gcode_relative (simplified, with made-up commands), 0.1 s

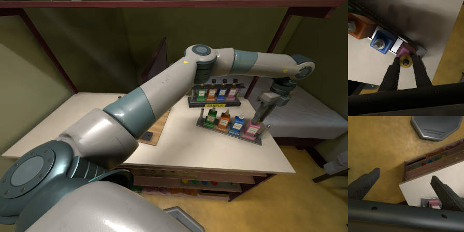R 438 -284 258, 0 0 -100, 0 100 0, 128. L 690 -78 134, 0 0 -100, 79 -62 0, 30. Base. Head 34 44. Camera 124 44 553, 59 40 -70, 56 -83 0

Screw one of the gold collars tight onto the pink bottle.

T2 G91 G1 X0.0 Y0.0 Z0.0 A0.0 B0.0 C-11.9 S19.7
